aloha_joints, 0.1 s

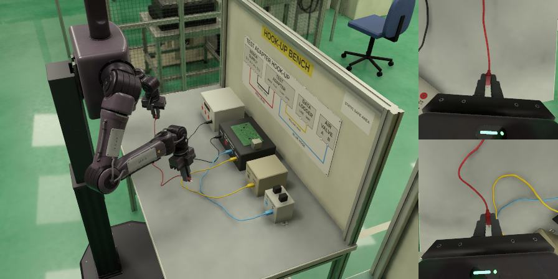R joints -31 27 -18 127 -7 -88 94, 281 -214 95, 11 -18 -98, 84 54 0, 11. L joints -33 11 8 125 -55 -86 115, 280 267 96, 10 18 -98, -86 50 1, 11. Torso joints 923. Base. Camera -70 -1375 1237, 29 74 -61, 93 -36 0
[-0.570, 0.197, 0.135, 2.186, -0.954, -1.498, 2.000, 0.10, -0.543, 0.480, -0.315, 2.217, -0.115, -1.531, 1.645, 0.10, 0.923, 0.000, 0.000, 0.000]

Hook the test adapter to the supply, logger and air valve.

[-0.448, 0.138, 0.167, 2.109, -1.013, -1.520, 1.828, 0.00, -0.375, 0.416, -0.404, 2.129, -0.174, -1.572, 1.570, 0.00, 0.923, 0.000, 0.000, 0.000]
